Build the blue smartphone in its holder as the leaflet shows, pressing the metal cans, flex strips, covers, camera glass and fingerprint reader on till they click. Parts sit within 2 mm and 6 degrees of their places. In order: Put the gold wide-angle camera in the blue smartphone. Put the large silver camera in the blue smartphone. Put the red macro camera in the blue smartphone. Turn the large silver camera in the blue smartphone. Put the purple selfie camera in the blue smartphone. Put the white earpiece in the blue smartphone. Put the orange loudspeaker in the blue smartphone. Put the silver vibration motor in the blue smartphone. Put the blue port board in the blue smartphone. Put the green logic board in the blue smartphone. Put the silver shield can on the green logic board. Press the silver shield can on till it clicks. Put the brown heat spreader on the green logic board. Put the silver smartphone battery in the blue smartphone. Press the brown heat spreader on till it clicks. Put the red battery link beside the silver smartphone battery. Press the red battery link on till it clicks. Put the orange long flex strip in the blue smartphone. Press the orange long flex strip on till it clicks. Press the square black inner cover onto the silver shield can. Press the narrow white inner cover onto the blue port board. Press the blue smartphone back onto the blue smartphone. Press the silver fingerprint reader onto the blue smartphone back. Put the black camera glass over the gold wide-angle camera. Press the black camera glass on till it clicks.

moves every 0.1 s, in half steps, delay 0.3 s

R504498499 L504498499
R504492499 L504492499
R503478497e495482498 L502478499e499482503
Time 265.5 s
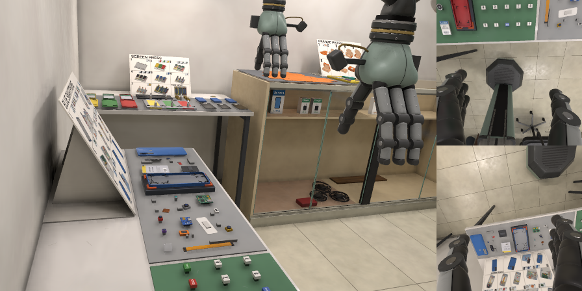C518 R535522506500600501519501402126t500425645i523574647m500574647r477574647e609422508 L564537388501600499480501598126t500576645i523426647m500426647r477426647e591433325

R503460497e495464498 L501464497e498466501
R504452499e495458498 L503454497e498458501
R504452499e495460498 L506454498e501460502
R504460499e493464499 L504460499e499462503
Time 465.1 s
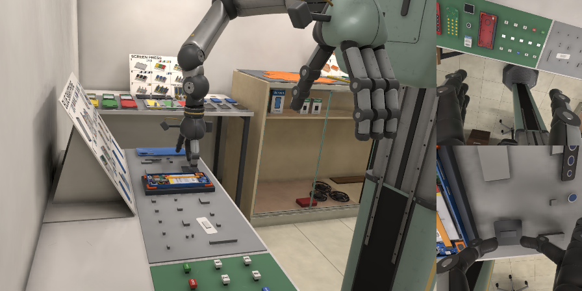C518 R488599511500600500475500597030t500475629i523601631m500523630r477599633e507481566 L542524371501600500456501590126t500576645i523426647m500426647r477426647e599424331

R502512500
R501514498
R504514499
R502510500r500504496
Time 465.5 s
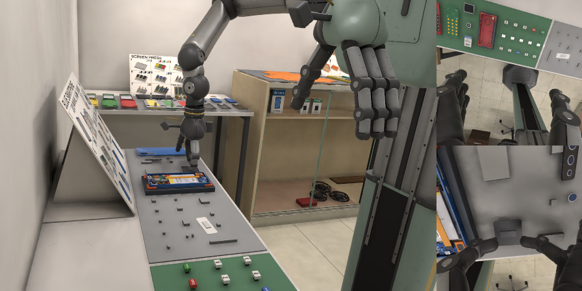C518 R488600512500600500475500597030t500475628i523602629m500523630r477598633e506481566 L542524371501600500456501590126t500576645i523426647m500426647r477426647e599424331

R502508501r500506494
hold
Rr500504496
Rr500504496
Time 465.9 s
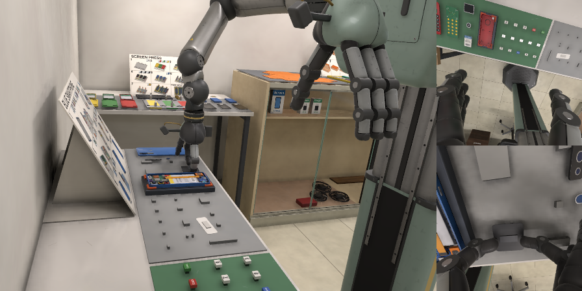C518 R488603511500600500475500597030t500475628i523603629m500523630r477598633e505482564 L542524371501600500456501590126t500576645i523426647m500426647r477426647e599424331

Rr500504496
Rt500501500m500499500
Rt500505500m500495500r500504497
hold
Rm500495500
Rm500495500
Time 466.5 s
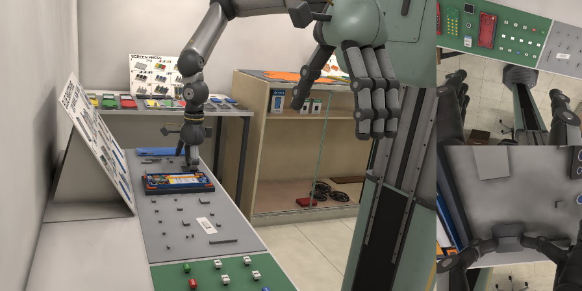C518 R488604512500600500475500597029t500476628i523603629m500523630r477599632e505482564 L542524371501600500456501590126t500576645i523426647m500426647r477426647e599424331

Rt500498500m500499500
Rt500501499i500497503m500496498r500498502
Ri500494505m500496498r500494505
Rt500503499m500495498
Ri500494505r500494505
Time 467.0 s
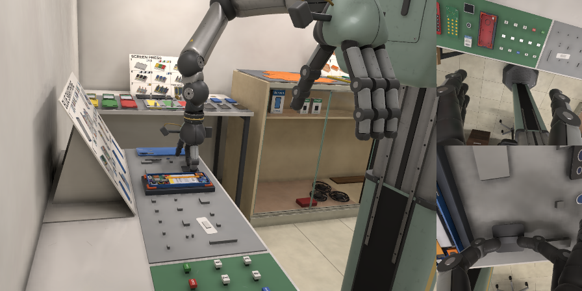C518 R488603512500600500475500597022t500479629i523603629m500518631r477603629e505482564 L542524371501600500456501590126t500576645i523426647m500426647r477426647e599424331

R502496500i500494505m500495498r500494505
R502486500t500504499i500493505
R503476497m500495498r500494505
R504476499
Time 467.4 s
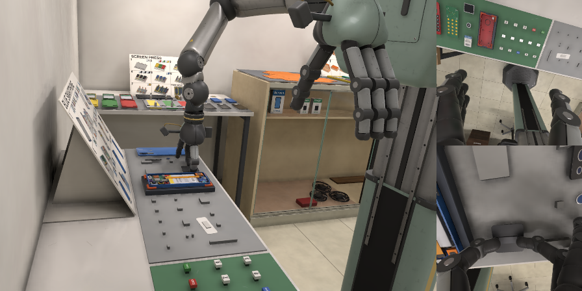C518 R488604512500600500475500597021t500478629i523597634m500518630r477599632e505482564 L542524371501600500456501590126t500576645i523426647m500426647r477426647e599424331

R502480500i500496502r500497502
R502488500i500495503
hold
Ri500495503r500498501
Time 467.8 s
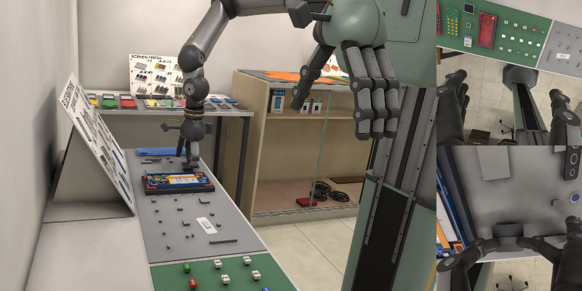C518 R488600511500600500475500597021t500478629i523590639m500518630r477593637e506481566 L542524371501600500456501590126t500576645i523426647m500426647r477426647e599424331

hold
R502496500r500497502
R499484496r500497502
R495472489
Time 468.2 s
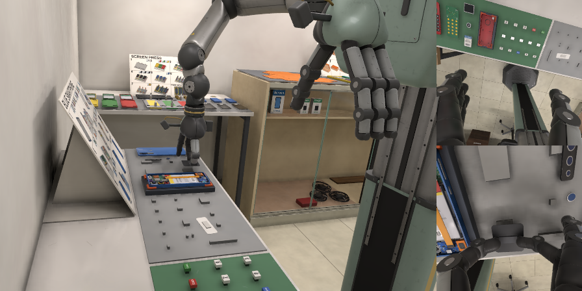C518 R488599511500600500475500597021t500478629i523585642m500518630r477591639e507480566 L542524371501600500456501590126t500576645i523426647m500426647r477426647e599424331

R481474466
R464484439500498498500
R450492416500496498500e437500421
R444496409500496498500e436498409
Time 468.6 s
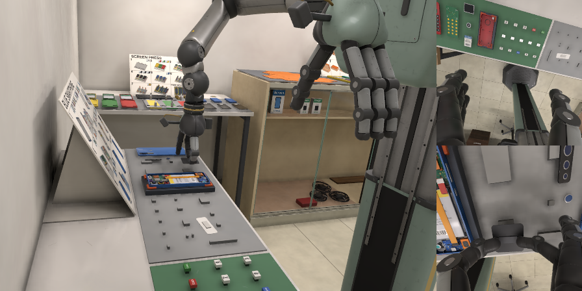C518 R487596510500600500475500597021t500478629i523583643m500518630r477587641e507479566 L542524371501600500456501590126t500576645i523426647m500426647r477426647e599424331

R447496414500496498500
R457496426
R467504444498498500500
R478512460498498500500
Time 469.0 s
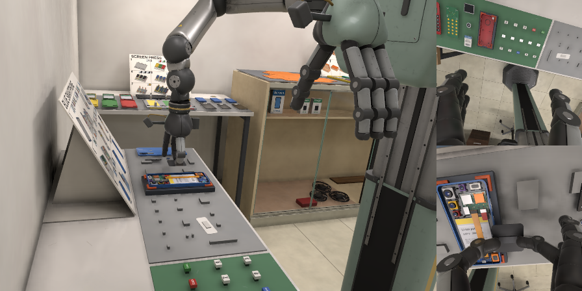C518 R477594495501600500473501596021t500478629i523583643m500518630r477587641e495479552 L542524371501600500456501590126t500576645i523426647m500426647r477426647e599424331

R488518478
R496518493
R500512502
hold
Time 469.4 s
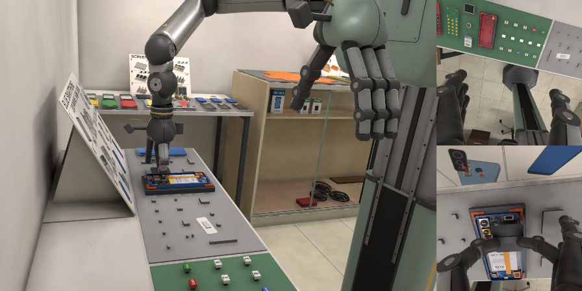C518 R468595482502600499471502596021t500478629i523583643m500518630r477587641e489481539 L542524371501600500456501590126t500576645i523426647m500426647r477426647e599424331

hold
hold
R504500499
R504502499500498500500
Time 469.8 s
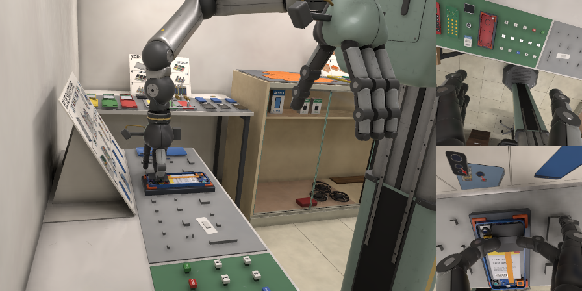C518 R467598481502600499471502596021t500478629i523583643m500518630r477587641e488482537 L542524371501600500456501590126t500576645i523426647m500426647r477426647e599424331

R502506500
R502508500
R502508500
R502508500
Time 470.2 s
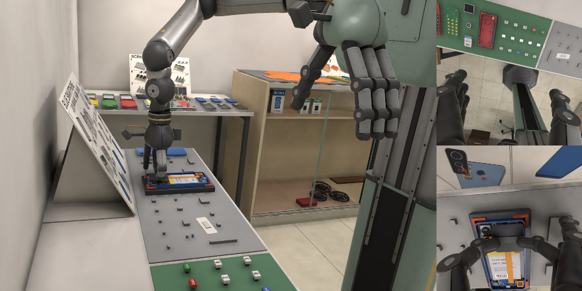C518 R468599481502600499471502596021t500478629i523583643m500518630r477587641e488483537 L542524371501600500456501590126t500576645i523426647m500426647r477426647e599424331

hold
hold
R502506501
Rt500502499m500496500
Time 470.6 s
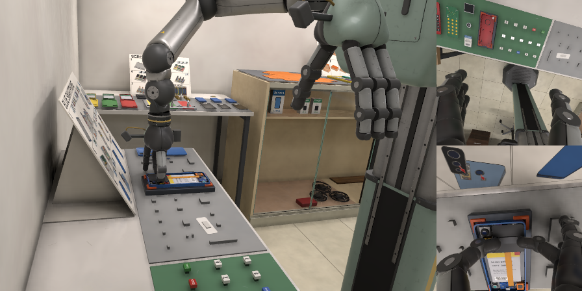C518 R468599481502600499471502596022t500479629i523583643m500518630r477587641e488483536 L542524371501600500456501590126t500576645i523426647m500426647r477426647e599423331

Rt500501500m500498500
Rt500499500m500500501
Rm500501500
Rt500498500
Rm500502501
Rt500498501
Rm500502502
Rt500497502m500503502
hold
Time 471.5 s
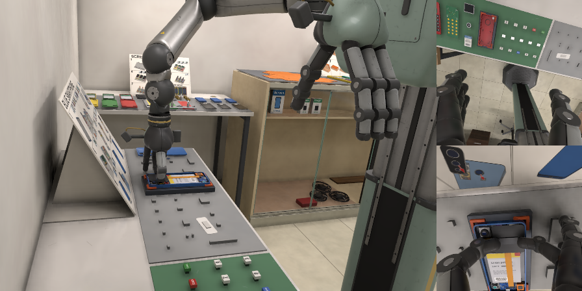C518 R468600481502600499470502596023t500478628i523583643m500519628r477587641e488483536 L542524371501600500456501590126t500576645i523426647m500426647r477426647e599424331

Rt500496502m500504502
hold
R502496501m500504503
R502488501
R502486501
R502486500t500501500i500506496m500500499r500505497
Ri500513492m500499499r500510493
Ri500513491
Ri500513491
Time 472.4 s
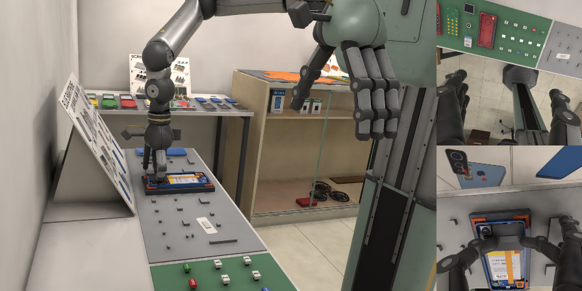C518 R468598481502600499471502596030t500475629i523583643m500523631r477587641e488483537 L542524371501600500456501590126t500576645i523426647m500426647r477426647e599424331

Ri500509493r500504497
R504496499t500501500i500507494m500499500r500509493
R509486494502506500500t500505500m500495500
R514476484502514500500
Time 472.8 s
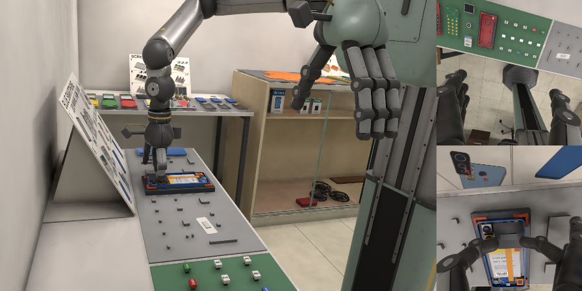C518 R468597481502600499471502596028t500476629i523596635m500522630r477594637e488482537 L542524371501600500456501590126t500576645i523426647m500426647r477426647e599424331

R529482460500532502500m500495500
R546492439502552501500t500503500m500495500
R557498426502564500500t500503500
R560498421502568500500t500503500e484518436
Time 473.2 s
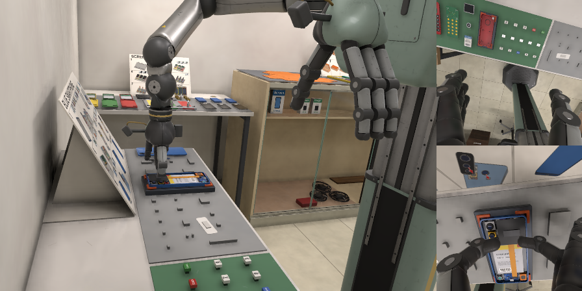C518 R469595479502600499475501597022t500479629i523600632m500519630r477600632e488481537 L542524371501600500456501590126t500576645i523426647m500426647r477426647e599424331

R560500421504570501500t500499499m500499500
R562500418504572499500t500501498i500502498m500496498r500500499
R562500420502572500500t500501500i500503497m500500501r500502498
R561498423502570500500t500501500m500499500
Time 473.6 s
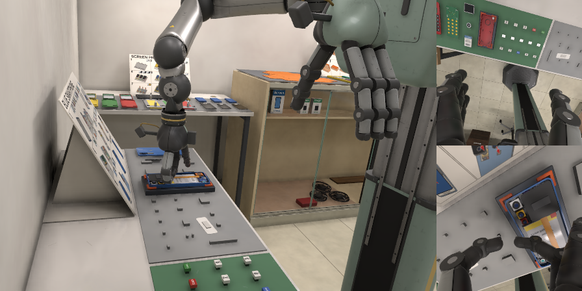C518 R479594464501600500519500598014t500482629i523599632m500514630r477601631e485485527 L542524371501600500456501590126t500576645i523426647m500426647r477426647e599424331

R557500424503566497500t500503499i500502498m500497499r500502498
R553502431503562497500t500501500i500504496m500501500r500504497e505516420
R543508444502550500500t500501500i500504496e505502429
R533514459500538500500t500501501i500504496e507506445
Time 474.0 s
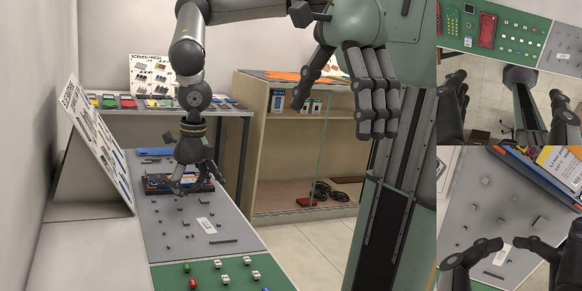C518 R492594446502600502566498575012t500483629i523599633m500513630r477599632e484491510 L542524371501600500456501590126t500576645i523426647m500426647r477426647e599424331

R519518479500522500500
R507518496i500506494
R500512502
hold
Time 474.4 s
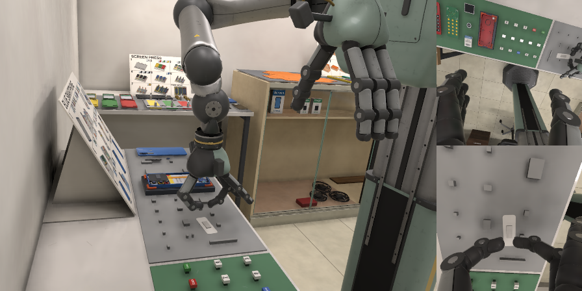C518 R501596433503600502589496545011t500484629i523598633m500513630r477602630e485494496 L542524370501600500456501590126t500576645i523426647m500426647r477426647e599424331

Ri500504496
hold
R502500501i500504496
R503508503i500504496
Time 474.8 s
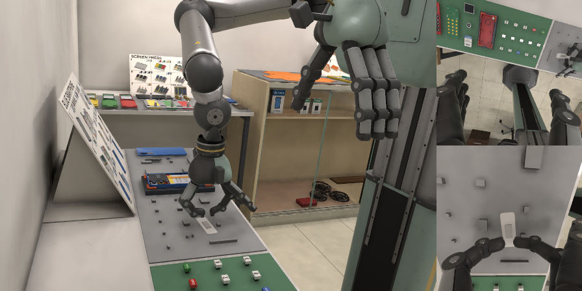C518 R502599432503600502591496542011t500485629i523599632m500513630r477603629e485496494 L542524371501600500456501590126t500576645i523426647m500426647r477426647e599424331

R503518503i500504496
R502522501
R502520501
R502516501
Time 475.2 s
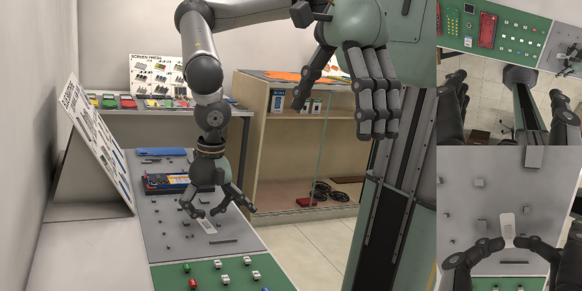C518 R502600432503600502591496542011t500485629i523599633m500513630r477603629e486496494 L542524370501600500456501590126t500576645i523426647m500426647r477426647e599424331

R502510501i500504496
R500504502
hold
hold
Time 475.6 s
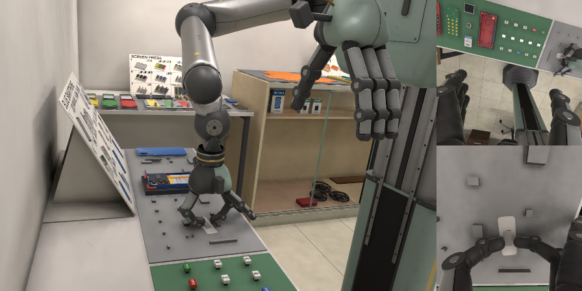C518 R502605432503600502591496542011t500485629i523598633m500513630r477603629e486499494 L542524370501600500456501590126t500576645i523426647m500426647r477426647e599424331

R500502502t500504500m500498501
R502502500t500505500m500496501
R502502500t500505500
Rt500499500m500496501
Rt500500499m500499500
Rt500502498i500503498m500496498r500497503
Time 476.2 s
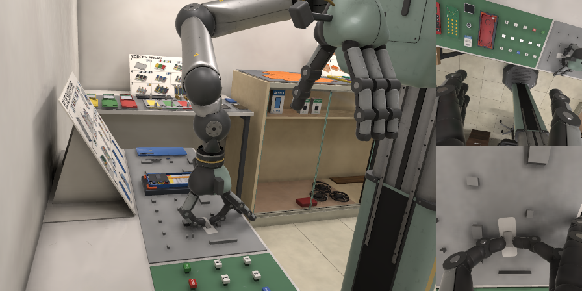C518 R502605433503600502591496542008t500487629i523598633m500512630r477603629e487499494 L542524371501600500456501590126t500576645i523426647m500426647r477426647e599424331

Rt500503498i500499501r500494505
R500500500i500496503m500496498
R502490500i500494504r500494505
R502478500i500495504r500494505
R500474500t500502499i500495503m500497499r500494505
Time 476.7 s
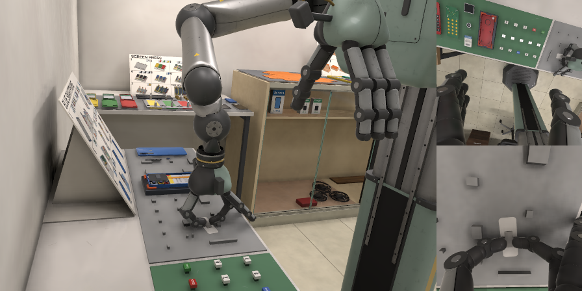C518 R502605433504600502591496542006t500487629i523599632m500512630r477601631e487499494 L542524371501600500456501590126t500576645i523426647m500426647r477426647e599424331

R500478500m500498499r500498502
R502488501i500499500r500501499
Ri500499500
R502500501500500498500r500503498
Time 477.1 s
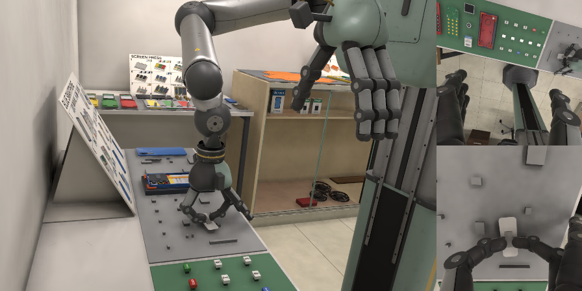C518 R502602432503600502591496542006t500487629i523593637m500511630r477594637e486497494 L542524370501600500456501590126t500576645i523426647m500426647r477426647e599424331

hold
hold
R501498504
hold
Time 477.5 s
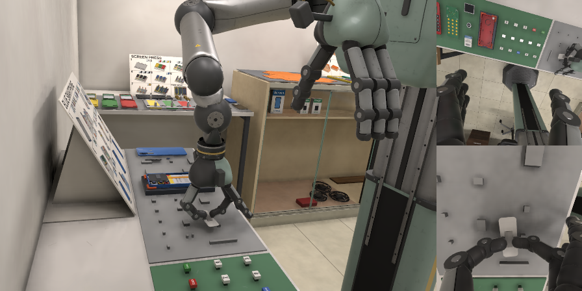C518 R502601432504600502591496542006t500488629i523590638m500511630r477592638e486497494 L542524370501600500456501590126t500576645i523426647m500426647r477426647e599424331

R500490502
R502478500
R500468515
R498468542500504502500
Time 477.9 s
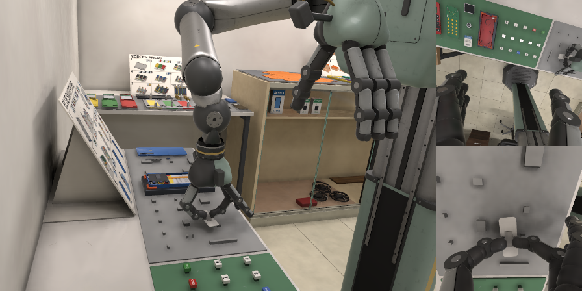C518 R502601432504600502591495542006t500488629i523590639m500511630r477594636e486497495 L542524370501600500456501590126t500576645i523426647m500426647r477426647e599424331

R494478572500506502500
R491490595500506500500
R489496610500508500500
R489500612500508500500e508482605
